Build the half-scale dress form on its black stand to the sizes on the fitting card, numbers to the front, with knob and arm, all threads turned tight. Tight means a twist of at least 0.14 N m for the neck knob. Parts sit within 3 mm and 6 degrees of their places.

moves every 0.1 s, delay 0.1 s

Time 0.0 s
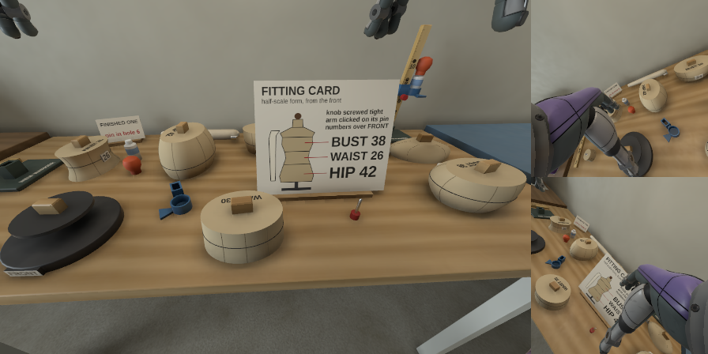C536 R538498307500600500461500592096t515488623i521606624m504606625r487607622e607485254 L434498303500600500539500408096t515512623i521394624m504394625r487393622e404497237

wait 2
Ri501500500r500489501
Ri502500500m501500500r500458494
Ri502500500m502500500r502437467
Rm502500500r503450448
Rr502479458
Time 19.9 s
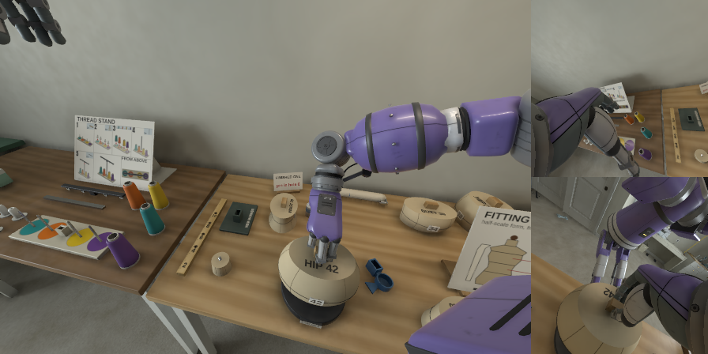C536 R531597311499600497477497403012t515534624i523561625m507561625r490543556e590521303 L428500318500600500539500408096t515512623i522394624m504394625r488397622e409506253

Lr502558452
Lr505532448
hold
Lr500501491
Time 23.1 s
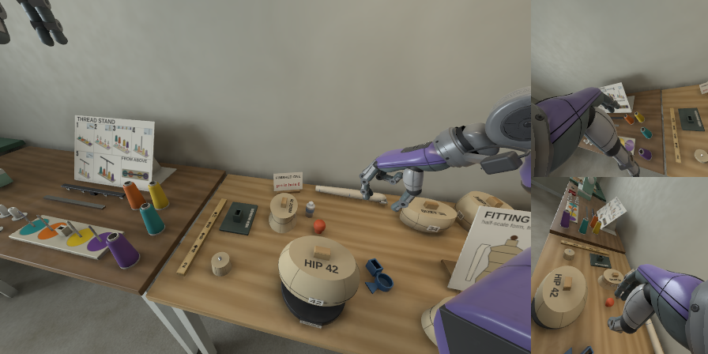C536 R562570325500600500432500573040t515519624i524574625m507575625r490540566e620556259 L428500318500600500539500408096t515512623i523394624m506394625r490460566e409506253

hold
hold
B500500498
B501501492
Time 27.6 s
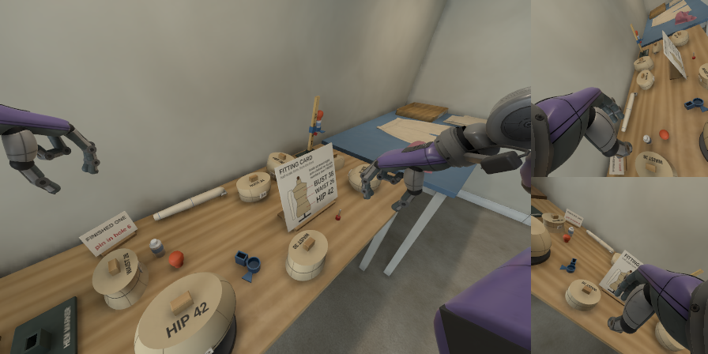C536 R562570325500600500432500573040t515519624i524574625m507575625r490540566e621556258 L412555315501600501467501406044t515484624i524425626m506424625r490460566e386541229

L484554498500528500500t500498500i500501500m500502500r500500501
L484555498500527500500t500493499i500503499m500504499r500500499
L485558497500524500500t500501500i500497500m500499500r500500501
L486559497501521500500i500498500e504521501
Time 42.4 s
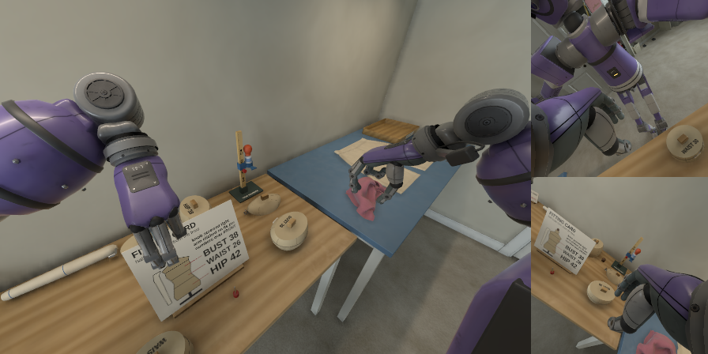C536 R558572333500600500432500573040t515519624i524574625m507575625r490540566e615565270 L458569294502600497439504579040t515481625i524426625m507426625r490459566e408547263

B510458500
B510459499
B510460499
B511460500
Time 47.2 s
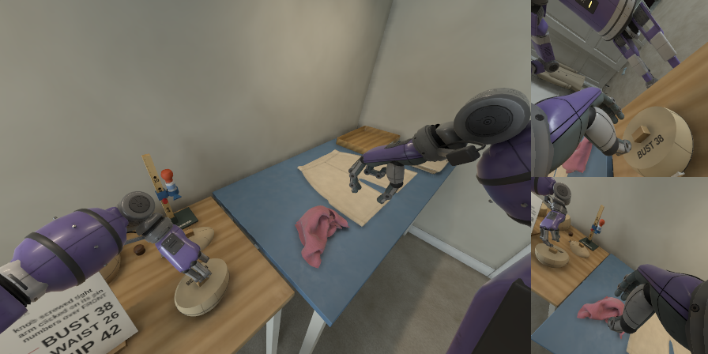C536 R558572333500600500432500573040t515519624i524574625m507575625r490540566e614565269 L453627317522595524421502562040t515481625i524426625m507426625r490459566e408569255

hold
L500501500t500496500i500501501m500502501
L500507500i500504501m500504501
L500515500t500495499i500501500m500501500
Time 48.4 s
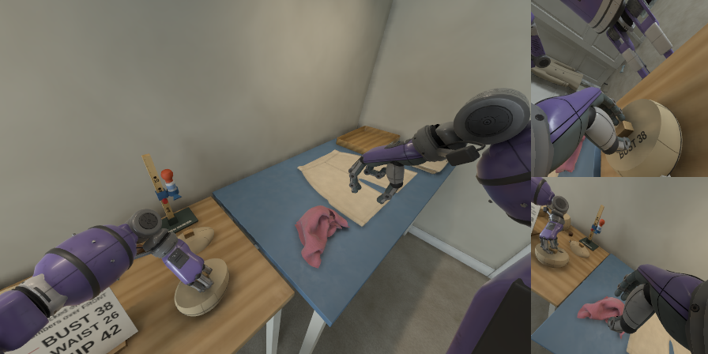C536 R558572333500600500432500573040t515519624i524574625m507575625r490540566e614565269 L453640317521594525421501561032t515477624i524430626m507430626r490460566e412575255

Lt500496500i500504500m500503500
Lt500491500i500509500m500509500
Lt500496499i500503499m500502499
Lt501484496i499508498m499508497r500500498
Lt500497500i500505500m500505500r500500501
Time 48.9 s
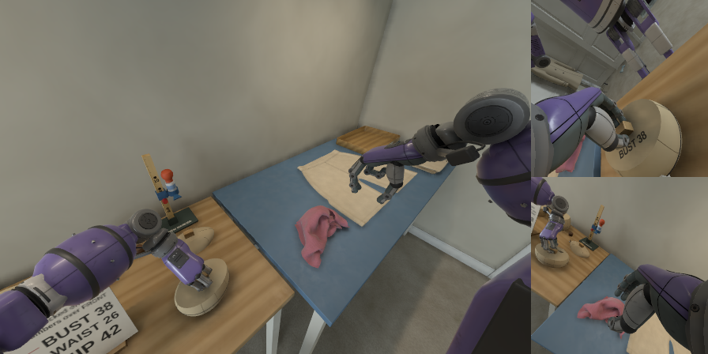C536 R558572333500600500432500573040t515519624i524574625m507575625r490540566e614565269 L453640317521594525421501561020t515470624i524436625m506435625r490460566e412575255

Lt500504501i500503501m500503501r500500501
Lt500494498i500503499m500502499r500500499
Lt502477491i499508496m499507495r500500497
Lt504466484i498514493m499514492
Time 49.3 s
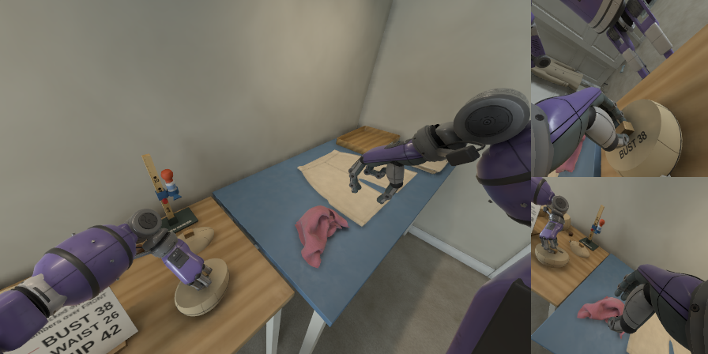C536 R558572333500600500432500573040t515519624i524574625m507575625r490540566e614565269 L453640317521594525421501561015t515468624i524439625m506438625r490460565e412575255

Lt504469486i497515494r500500497
L501497500i497518493m499516493r500500497
L501488500
L500474500t503470486r500500497
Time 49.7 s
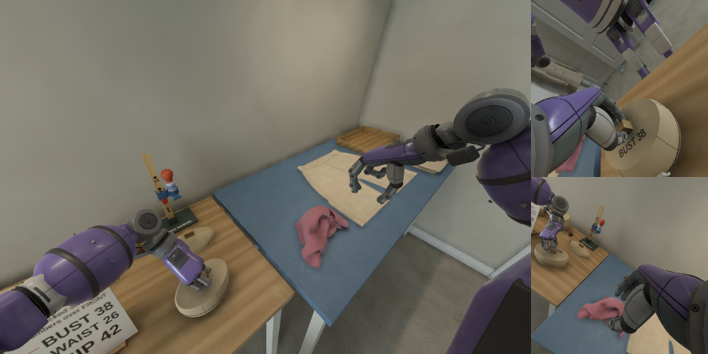C536 R558572333500600500432500573040t515519624i524574625m507575625r490540566e614565269 L453639317521594525421501561012t516466623i523439625m505439624r490460561e411574254

L499456498500496500500m501515493e480481494
L498442495500490500500e472476487
L497438490500483500500t503469485r500499498e467476478
L497444484499478499500e467480471
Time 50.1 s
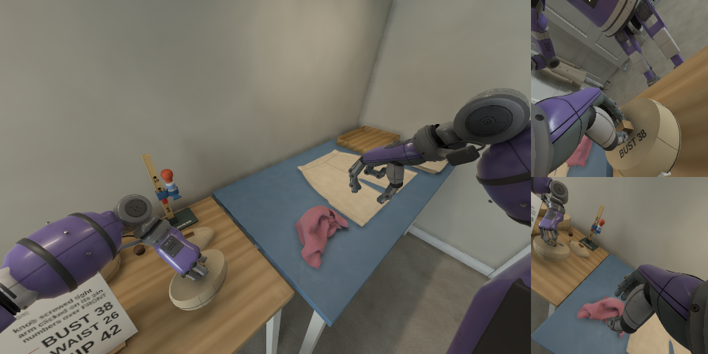C536 R558572333500600500432500573040t515519624i524574625m507575625r490540566e614565269 L452620316518594527416501553012t516466623i524439624m507439624r490460559e401566249

L495450479499475499500
L494453474500473499500i497516493r500499498
L493457470500473500500
L492457467500473500500
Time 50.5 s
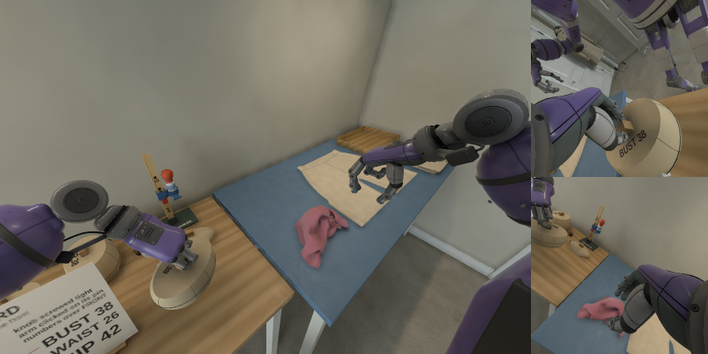C536 R558572333500600500432500573040t515519624i524574625m507575625r490540566e614565269 L450600307508594532402501520012t516466623i523439624m507439624r490458556e388558233

L492455466499476499500
L492456469499481499500
L494464476499488499500e490478475
L496474484
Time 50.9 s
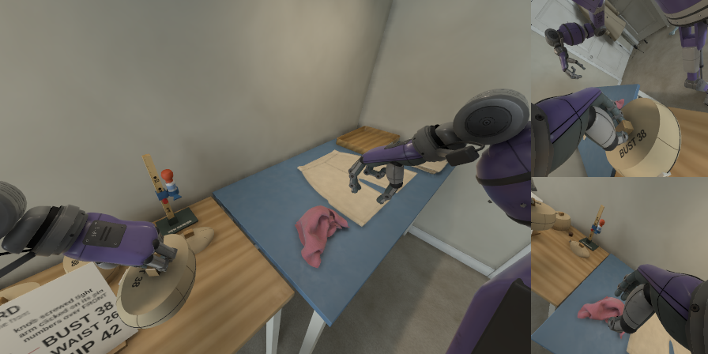C536 R558572333500600500432500573040t515519624i524574625m507575625r490540566e614565269 L446582294497594533401501488012t516466623i523439624m507439624r490458556e382548218

L498487493500499500500
hold
hold
hold
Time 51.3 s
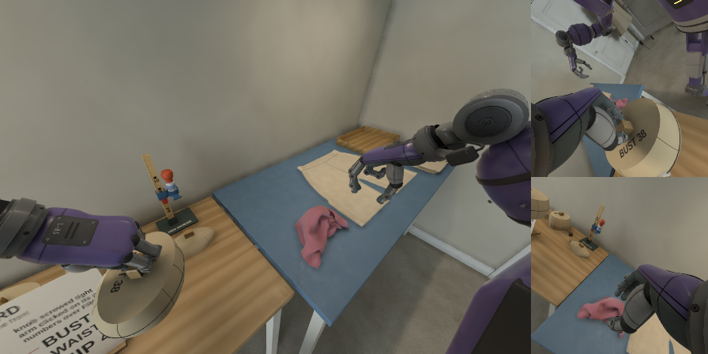C536 R558572333500600500432500573040t515519624i524574625m507575625r490540566e614565269 L445577291496594533401501486012t516466623i523439624m507439624r490458556e381547216

hold
B500502505
B500506515
B501510527
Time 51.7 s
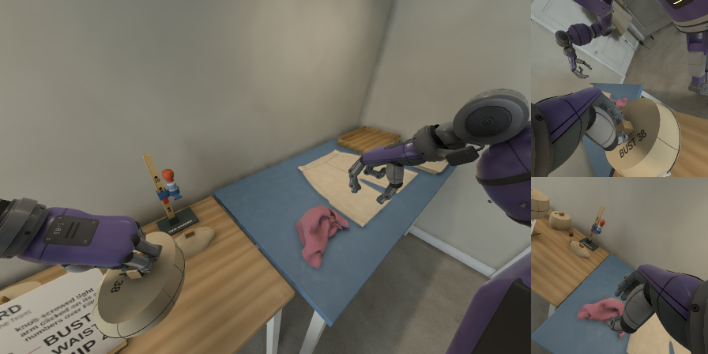C536 R558573333500600500432500573040t515519624i524574625m507575625r490540566e613565269 L445577291496594533401501486012t516466623i523439624m507439624r490458556e380547216

B501515537
B501518546
B501522556
B502525564
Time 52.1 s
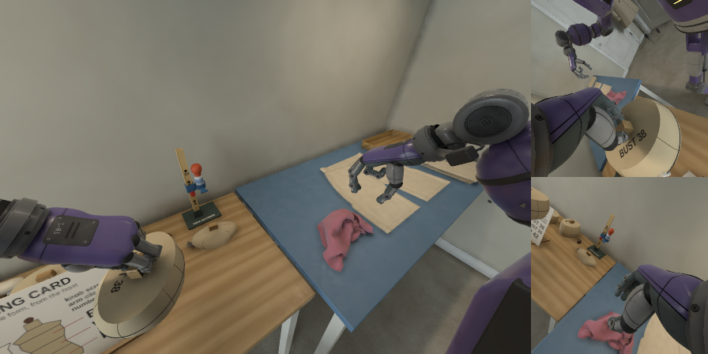C536 R558572333500600500432500573040t515519624i524574625m507575625r490540566e614565269 L445577291496594533401501486012t516466623i523439624m507439624r490458556e381547216

B502528572
B501530577
B501531580
B501532584
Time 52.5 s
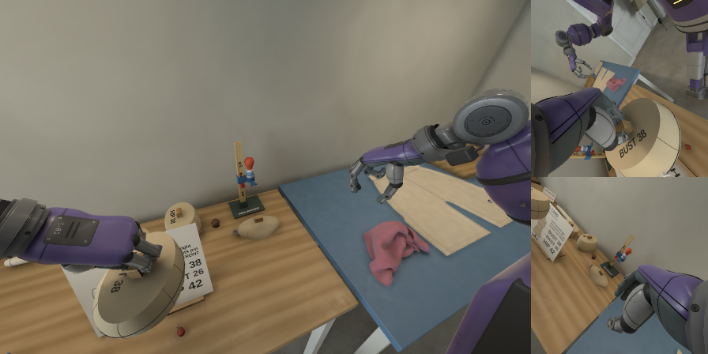C536 R558573333500600500432500573040t515519624i524574625m507575625r490540566e614565269 L445577291497594533401501486012t516466623i523439624m507439624r490458556e381547216

B501532583
B501532582
B501532582
B501531578
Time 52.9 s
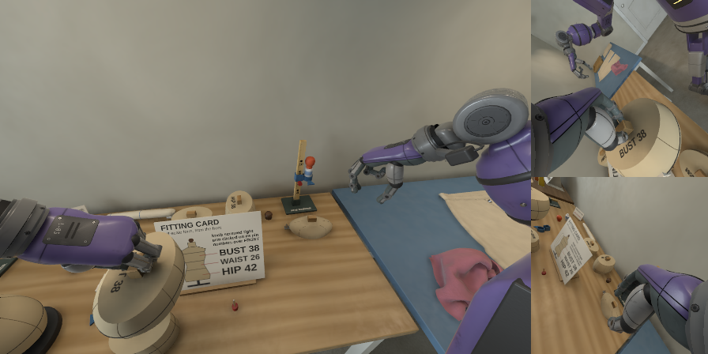C536 R558572333500600500432500573040t515519624i524574625m507575625r490540566e614565269 L445577291497594533401501486012t516466623i523439624m507439624r490458556e381547216

B501528573
B501527569
B501523561
B501520552
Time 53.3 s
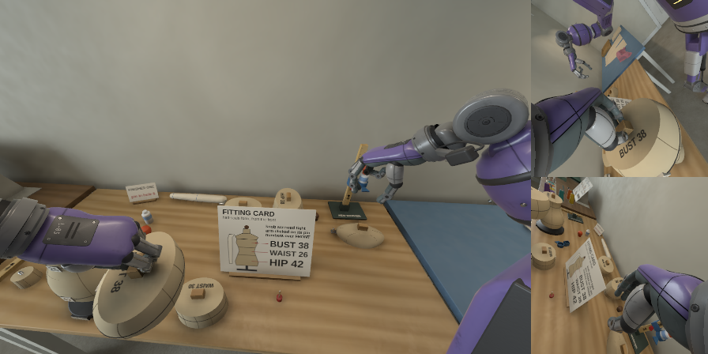C536 R558572333500600500432500573040t515519624i524574625m507575625r490540566e614565269 L445577291497594533401501486012t516466623i523439624m507439624r490458556e381547216

B501516543
B501513532
B501508521
B500504510
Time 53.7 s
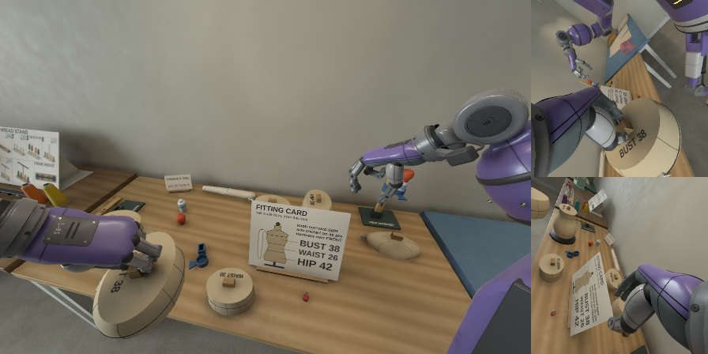C536 R558572333500600500432500573040t515519624i524574625m507575625r490540566e614565269 L445577291497594533401501486012t516466623i523439624m507439624r490458556e381547217

hold
hold
Lt502469485i498516494r500499500
hold
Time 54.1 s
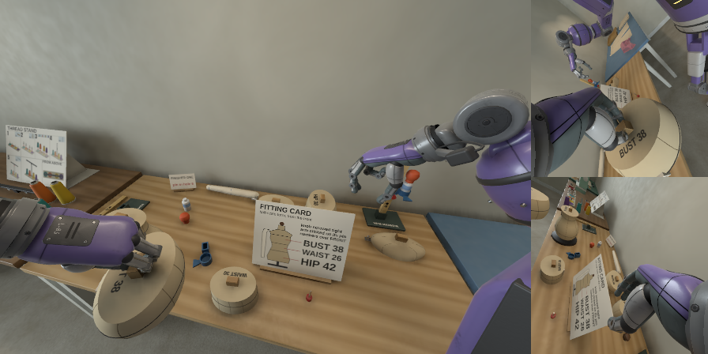C536 R558572333500600500432500573040t515519624i524574625m507575625r490540566e614565269 L445577291497594533401501486012t515466623i523439624m507439624r490458556e381547217

hold
hold
hold
L495491505500499500500
L488483513500496500500
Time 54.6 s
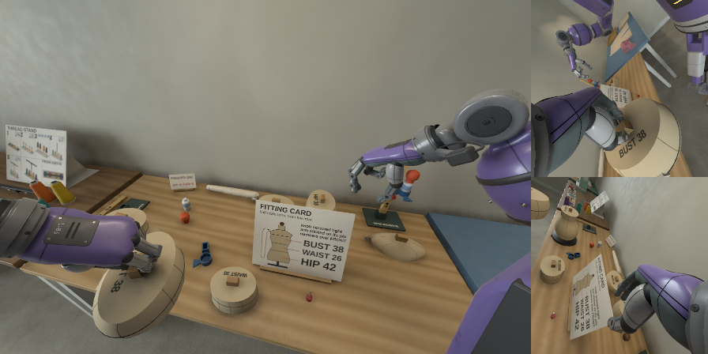C536 R558572333500600500432500573040t515519624i524574625m507575625r490540566e614565269 L445577291497594533401501486012t515466623i523439625m507439624r490457556e381546217

L478475523500490500500
L471472531500483500500
L468476534500477500500
L468483534500474500500
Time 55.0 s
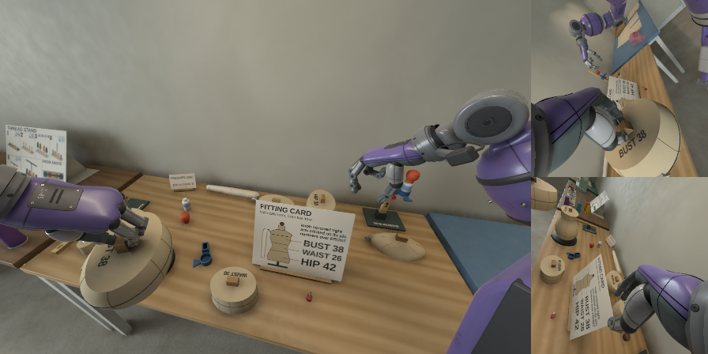C536 R558572333500600500432500573040t515519624i524574625m507575625r490540566e614565269 L435567301491595531405501469012t515466623i523439625m507439624r490457556e382543221

L468489534500471500500
L468494535500469500500e503491512
L469499534501469501500e503492512
L469501534501469501500
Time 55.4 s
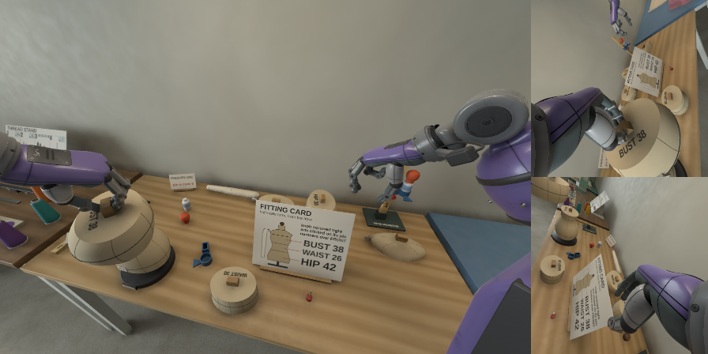C536 R558572333500600500432500573040t515519624i524574625m507575625r490540566e614565269 L421563315480595525425501434012t515466623i523439625m507439624r490457556e383540226

L469504535501470500500
L468507536501471500500
L465512538501474501500
L463515539501477501500
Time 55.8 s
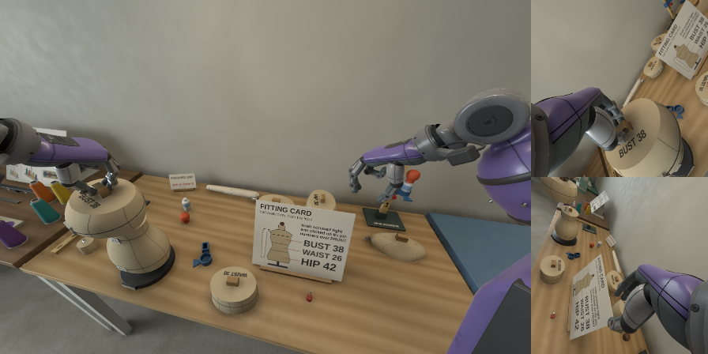C536 R558572333500600500432500573040t515519624i524574625m507575625r490540566e614565269 L408565329472595514459502409012t515466623i523439625m507439624r490457556e386539235

L469517532500484501500
L478518523500491501500
L488518512e504504506
L496517504
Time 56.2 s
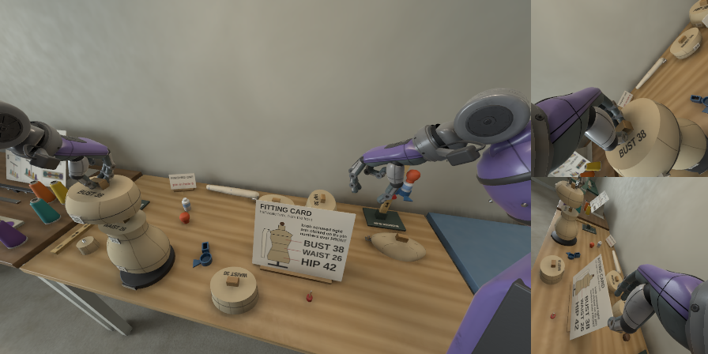C536 R558572333500600500432500573040t515519624i524574625m507575625r490540566e614565269 L396572340469595508478501403012t515466623i523439625m507439624r490457556e390541242

L499509500
hold
hold
L501500500
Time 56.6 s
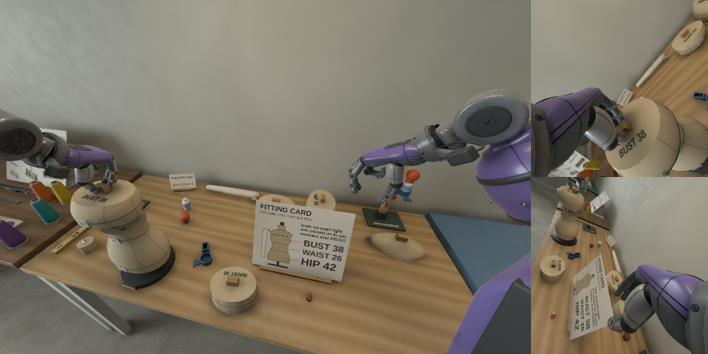C536 R558572333500600500432500573040t515519624i524574625m507575625r490540566e614565269 L396575340469595509477501403012t515466623i523439625m507439624r490457556e390542242

hold
L501502500
L501504500501500501500
L501506500
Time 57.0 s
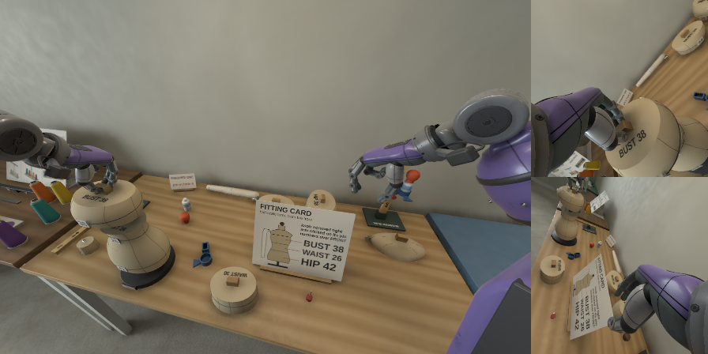C536 R558572333500600500432500573040t515519624i524574625m507575625r490540566e614565269 L396576341468594509477502403012t515466623i523439625m507439624r490457556e389543241

L500506500
L500506500
L500506500
L500505500
